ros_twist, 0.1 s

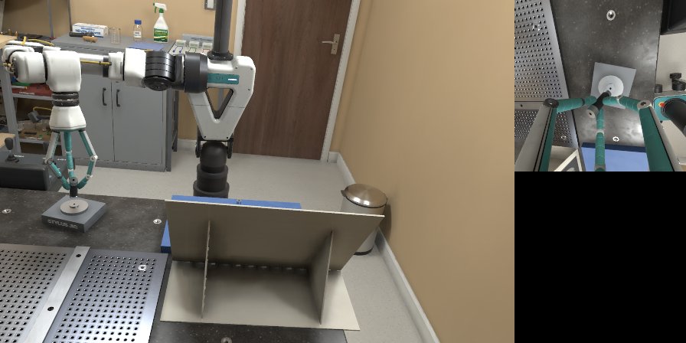R 456 -399 113, 17 4 -98, -75 65 -11, 15, tips 0 -15 198, 9 6 198, -14 7 199. Base. Camera 1461 -139 680, -87 19 -45, 15 98 11

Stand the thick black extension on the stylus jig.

twist: {linear: {x: -0.046, y: -0.021, z: 0.002}, angular: {x: 0.26, y: -0.69, z: -0.02}}
gripper: {position: 0.000}
thumb: {thumb_x: 0.000, thumb_y: 0.000, thumb_z: 0.000}
index: {index_x: 0.000, index_y: 0.000, index_z: 0.000}
middle: {middle_x: 0.000, middle_y: 0.000, middle_z: 0.000}
cmd_vel: {linear: {x: 0.000, y: 0.000}, angular: {z: 0.00}}
